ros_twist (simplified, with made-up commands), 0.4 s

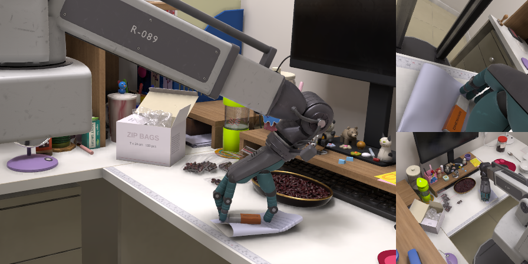R 446 -82 766, -1 0 -100, -83 56 1, 71, tips 15 4 122, 21 90 123, 4 90 123, -13 90 120, -28 90 104. Camera -219 -872 1189, 55 80 -25, 83 -56 4

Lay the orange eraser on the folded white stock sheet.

twist: {linear: {x: 0.002, y: 0.000, z: 0.032}, angular: {x: 0.00, y: 0.00, z: 0.00}}
gripper: {position: 0.071}
thumb: {thumb_x: -0.001, thumb_y: 0.005, thumb_z: 0.002}
index: {index_x: 0.000, index_y: -0.003, index_z: 0.001}
middle: {middle_x: 0.000, middle_y: 0.000, middle_z: 0.000}
ring: {ring_x: 0.000, ring_y: 0.000, ring_z: 0.000}
little: {little_x: 0.000, little_y: 0.000, little_z: 0.000}
